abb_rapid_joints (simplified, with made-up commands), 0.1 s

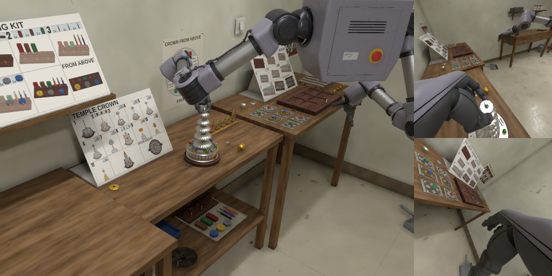R joints -34 8 138 149 63 -155, 308 -283 188, 12 -38 -92, 92 -30 25, 96, tips 15 -12 123, 26 105 124, 5 106 125, -16 106 122, -40 102 103. L joints 0 53 99 96 -92 -37, 344 393 231, -46 -21 -86, -53 85 7, 12, tips 15 -27 124, 22 -63 126, 5 -45 63, -12 -43 56, -28 -41 51. Torso joints 660. Base. Camera -1170 741 888, 87 -21 -45, -21 -98 5
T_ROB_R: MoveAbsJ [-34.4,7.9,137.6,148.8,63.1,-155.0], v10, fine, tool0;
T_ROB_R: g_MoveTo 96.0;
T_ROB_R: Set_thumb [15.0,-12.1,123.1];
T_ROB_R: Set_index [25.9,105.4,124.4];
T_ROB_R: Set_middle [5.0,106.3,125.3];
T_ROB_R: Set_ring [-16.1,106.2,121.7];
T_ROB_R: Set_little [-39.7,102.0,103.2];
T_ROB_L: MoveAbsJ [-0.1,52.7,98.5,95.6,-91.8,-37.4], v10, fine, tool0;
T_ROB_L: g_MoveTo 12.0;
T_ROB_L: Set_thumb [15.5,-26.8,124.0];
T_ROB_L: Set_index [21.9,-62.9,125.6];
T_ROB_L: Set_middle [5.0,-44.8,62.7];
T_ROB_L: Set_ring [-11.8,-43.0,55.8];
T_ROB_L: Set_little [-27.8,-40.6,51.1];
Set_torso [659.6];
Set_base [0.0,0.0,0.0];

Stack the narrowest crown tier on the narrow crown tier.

T_ROB_R: MoveAbsJ [-34.4,7.9,137.6,148.9,63.1,-154.9], v10, fine, tool0;
T_ROB_R: Set_thumb [15.0,-12.0,123.1];
T_ROB_L: MoveAbsJ [0.0,51.6,97.8,94.4,-92.1,-38.1], v60, fine, tool0;
T_ROB_L: g_MoveTo 0.0;
T_ROB_L: Set_thumb [20.2,-48.9,116.9];
T_ROB_L: Set_index [20.0,-41.3,117.1];
T_ROB_L: Set_middle [5.0,-44.8,62.6];
T_ROB_L: Set_ring [-11.7,-43.1,55.8];
T_ROB_L: Set_little [-27.6,-40.7,51.1];
Set_base [0.1,-0.1,0.0];
